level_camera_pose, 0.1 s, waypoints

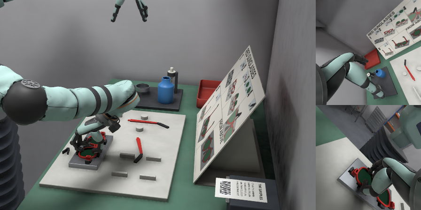R -175 622 1033, 0 100 0, -98 1 18, 11, tips 14 23 89, 15 56 90, 5 37 62. L -82 316 1349, 0 100 0, -98 0 -20, 81, tips 13 10 103, 18 -89 104, 3 -90 105. Base. Camera 1472, 1 41 91, 100 -3 0
R456656508500600500402501518011t500500500i500500500m500500500 L480579587500600500402500480081t500500500i500500500m500500500 B500500500

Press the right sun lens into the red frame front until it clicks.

R456658508501600500402500518006t500504500i500498501m500500495
